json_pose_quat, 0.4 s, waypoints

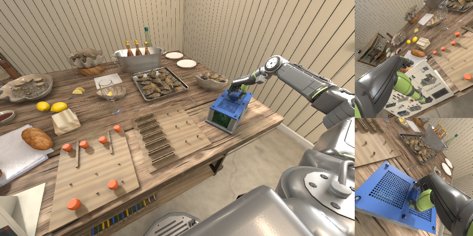R 479 -552 136, 1 0 -100, 91 41 0, 13, tips 16 28 124, 17 68 125, 6 45 63, -10 43 56, -22 41 51. L 353 412 324, 1 -1 -100, -100 0 -1, 96, tips 15 12 123, 21 -106 124, 4 -106 125, -13 -107 122, -28 -104 102. Base. Camera 94 -35 545, 64 -30 -71, -42 -91 0
{"right": {"position": [0.479, -0.552, 0.136], "rotation": [0.003, 0.545, 0.838, 0.001], "gripper": 0.013, "thumb": [0.016, 0.028, 0.124], "index": [0.017, 0.068, 0.125], "middle": [0.006, 0.045, 0.063], "ring": [-0.010, 0.043, 0.056], "little": [-0.022, 0.041, 0.051]}, "left": {"position": [0.353, 0.412, 0.324], "rotation": [0.000, -0.706, 0.708, -0.004], "gripper": 0.096, "thumb": [0.015, 0.012, 0.123], "index": [0.021, -0.106, 0.124], "middle": [0.004, -0.106, 0.125], "ring": [-0.013, -0.107, 0.122], "little": [-0.028, -0.104, 0.102]}, "base": [0.000, 0.000, 0.000]}

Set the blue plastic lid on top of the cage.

{"right": {"position": [0.479, -0.551, 0.135], "rotation": [0.001, 0.548, 0.836, 0.004], "gripper": 0.001, "thumb": [0.016, 0.033, 0.123], "index": [0.017, 0.063, 0.124], "ring": [-0.011, 0.042, 0.056], "little": [-0.021, 0.041, 0.051]}, "left": {"rotation": [0.000, -0.707, 0.707, 0.001]}, "base": [0.000, -0.001, -0.001]}
